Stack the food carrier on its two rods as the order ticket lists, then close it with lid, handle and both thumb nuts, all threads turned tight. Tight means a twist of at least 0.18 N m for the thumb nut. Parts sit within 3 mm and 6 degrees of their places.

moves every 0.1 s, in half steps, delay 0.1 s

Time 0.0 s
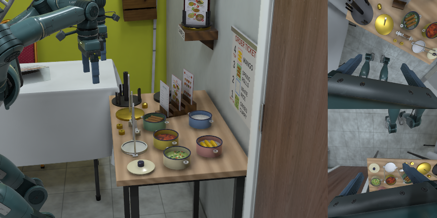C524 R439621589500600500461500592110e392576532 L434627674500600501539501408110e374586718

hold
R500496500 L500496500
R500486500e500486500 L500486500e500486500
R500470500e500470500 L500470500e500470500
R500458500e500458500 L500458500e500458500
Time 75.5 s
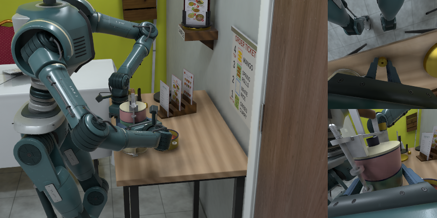C524 R468675616450512586586500550095e446636521 L457699645501600501537499593024e480615709

L500442500500488500500
L501416497500476500500e508456509
L502400496500470500500e508450509
L501398494501468502500e508448505
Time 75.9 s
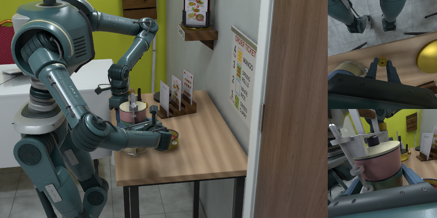C524 R468675616450512586586500550095e446636521 L457690645502600501531499595024e481610711

L502398492501466502500e507450500
L504396488500464500500e507448496
L506400480500466500500e508448483
Re501502502 L509402473500466500500e510444475
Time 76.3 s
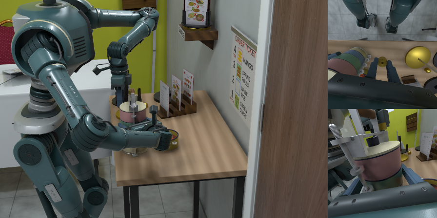C524 R468675616450512586586500550095e446636521 L457665643501600501504499600024e482599712

L513408461501466502500e511446465
L519416448501466502500
L523428431500466500500
L527442419500466500500
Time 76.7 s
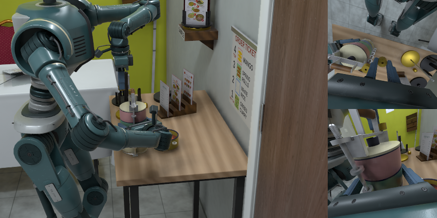C524 R468675616450512586586500550095e446636521 L460645635501600501479499598024e485587705

L530456413500466500500
L532470409500466500500
L535480405499468498500
L532490409499470498500
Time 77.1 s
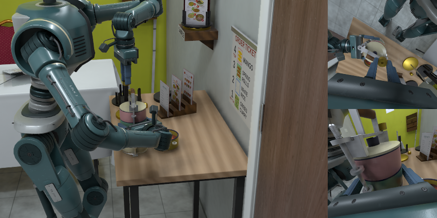C524 R468675616450512586586500550095e446636521 L466635617500600502455499589024e487581688

L526498425499474498500
L519506448499482498500
L511508472497464499500
L504506491497426499500
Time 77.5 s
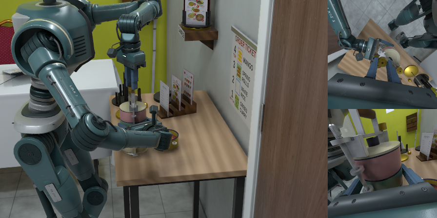C524 R468675616450512586586500550095e446636521 L472634601501600502439499579024e486580674

L502502499500422500500
L501500502500458500500
hold
hold
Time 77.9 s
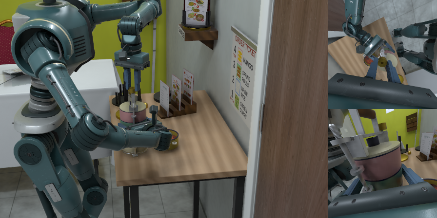C524 R468675616450512586586500550095e446636521 L472635600501600501411500546024e486579673

hold
L500518500500498500500
L500536500500496500500
L500546500
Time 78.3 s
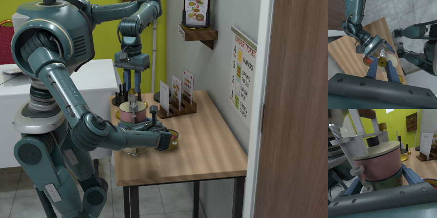C524 R468675616450512586586500550095e446636521 L472637600501600501411500545024e486580673

L499546498
L500536500
L500522500
L500516500
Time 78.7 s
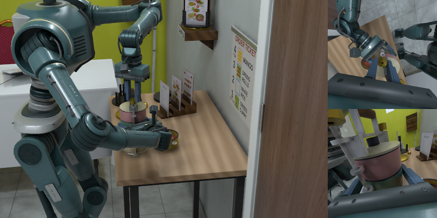C524 R468675616450512586586500550095e446636521 L473646600501600501411500545024e486584672

L500514500
L500508500
hold
L500502500500498500500
hold
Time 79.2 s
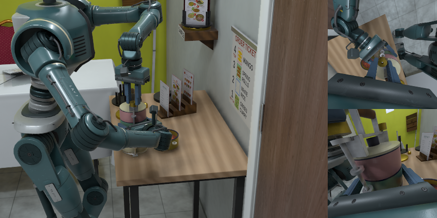C524 R468675616450512586586500550095e446636521 L472648600501600501411500545024e486585672

hold
L500502500500546500500
L500502500500594500500
L500502500500614500500
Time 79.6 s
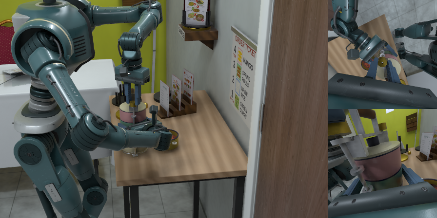C524 R468675616450512586586500550095e446636521 L472648600501600501416500554024e486586672

L500502500500616500500
L500502500500616500500
L500502500500616500500
L500502500500616500500
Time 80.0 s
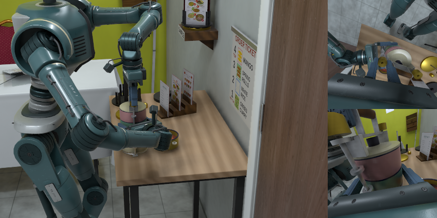C524 R468675616450512586586500550095e446636521 L472648600501600501473499596024e486587672

L500502500500616500500
L500502500500616500500
L500502500500616500500
L500502500500616500500
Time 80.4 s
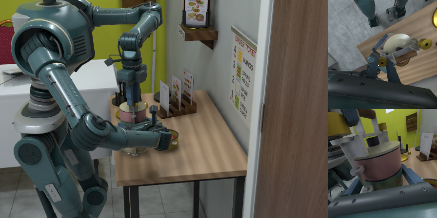C524 R468675616450512586586500550095e446636521 L472648599501600501562499578024e486588672

L500502500500616500500
L500502500500616500500
L500502500500618500500
L500502500500616500500
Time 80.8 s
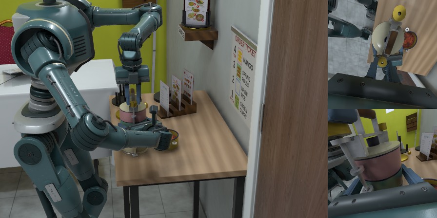C524 R468675616450512586586500550095e446636521 L472648599501600501600499507024e486588672

L500502500500616500500
L500502500500616500500
L500500500500616500500
L500500500502616499500
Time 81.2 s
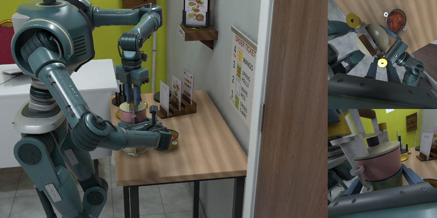C524 R468675616450512586586500550095e446636521 L472648599501600501571500430024e487589672

L500500500502616499500
L500500500500614500500
L500500500500614500500
L500500500500614500500
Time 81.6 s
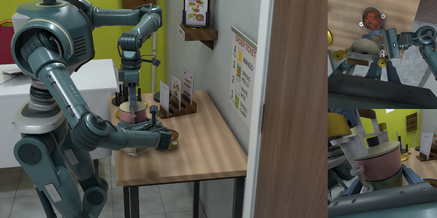C524 R468675616450512586586500550095e446636521 L472648600501600501495501400024e487590672

L502500499500616500500
L502500499500616500500
L502500499500616500500
L500500500502614499500
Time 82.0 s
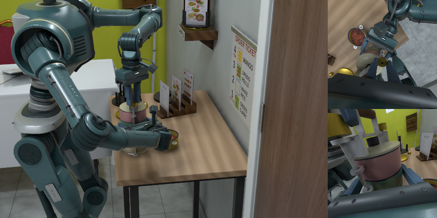C524 R468675616450512586586500550095e446636521 L472648600501600501430501429024e487590673

L500500500502608499500
L500500500500568500500
L500500500500526500500
hold
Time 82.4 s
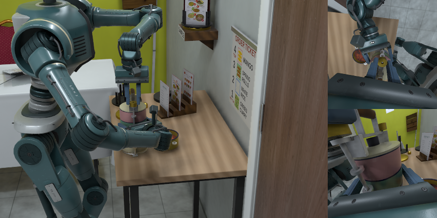C524 R468675616450512586586500550095e446636521 L472648600501600501400501502024e487590673

hold
L499500498500500500510
L499500498500500500507
hold
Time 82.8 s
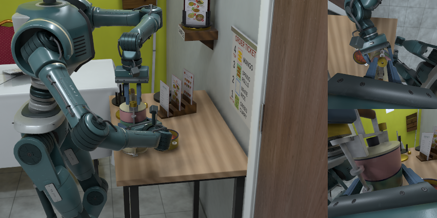C524 R468675616450512586586500550095e446636521 L472648600501600501400501504031e487590673

hold
L501500502500492500500
L501500502500454500500
L500498500500412500500
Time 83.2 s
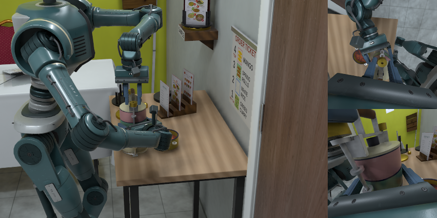C524 R468675616450512586586500550095e446636521 L472648600501600501400501498031e487590673

L500498500500390500500
L500498500500388500500
L500498500500388500500
L500500500500386500500
